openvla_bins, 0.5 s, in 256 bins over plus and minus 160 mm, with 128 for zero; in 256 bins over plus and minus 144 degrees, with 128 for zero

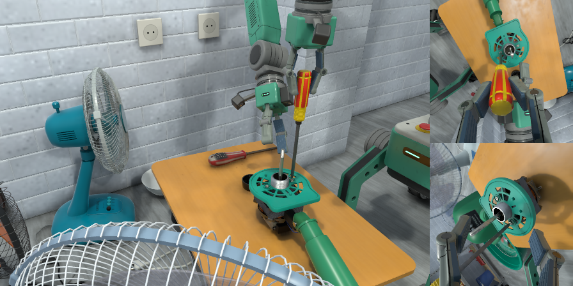R 134 5 804, 3 96 -29, 50 24 83, 81. L 168 -106 699, -1 88 47, -98 8 -18, 24. Base. Camera 788, 0 -89 -46

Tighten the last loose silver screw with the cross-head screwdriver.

128 128 128 128 128 128 177 130 131 128 128 168 148 0 128 128 128
